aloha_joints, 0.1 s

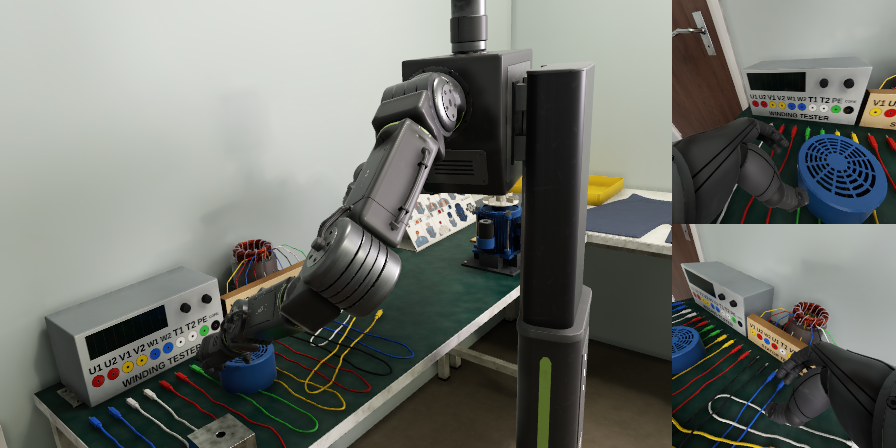R joints 21 39 -55 125 21 -69 78, 401 -46 174, -12 44 -89, 99 -3 -14, 32, tips 13 17 104, 20 62 106, 6 62 105, -8 33 55, -18 33 50. L joints -13 63 -26 102 23 -14 82, 427 325 90, 20 -54 -82, -94 -35 0, 56, tips 13 -5 104, 20 -74 105, 5 -74 105, -9 -34 55, -18 -33 50. Torso joints 815. Base. Camera -230 1015 627, 48 -83 -29, -88 -48 -8
[-0.224, 1.102, -0.452, 1.773, 0.406, -0.243, 1.434, 0.69, 0.013, -0.005, 0.104, 0.020, -0.074, 0.105, 0.005, -0.074, 0.105, -0.009, -0.034, 0.055, -0.018, -0.033, 0.050, 0.370, 0.683, -0.954, 2.180, 0.374, -1.199, 1.355, 0.40, 0.013, 0.017, 0.104, 0.020, 0.062, 0.106, 0.006, 0.062, 0.105, -0.008, 0.033, 0.055, -0.018, 0.033, 0.050, 0.815, 0.000, 0.000, 0.000]

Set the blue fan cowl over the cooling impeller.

[-0.223, 1.103, -0.454, 1.773, 0.407, -0.243, 1.434, 0.69, 0.013, -0.005, 0.104, 0.020, -0.074, 0.105, 0.005, -0.074, 0.105, -0.009, -0.034, 0.055, -0.018, -0.033, 0.050, 0.468, 0.511, -0.983, 2.114, 0.373, -1.240, 1.313, 0.40, 0.013, 0.017, 0.104, 0.020, 0.062, 0.106, 0.006, 0.062, 0.105, -0.008, 0.033, 0.054, -0.017, 0.033, 0.050, 0.815, 0.000, 0.000, 0.000]
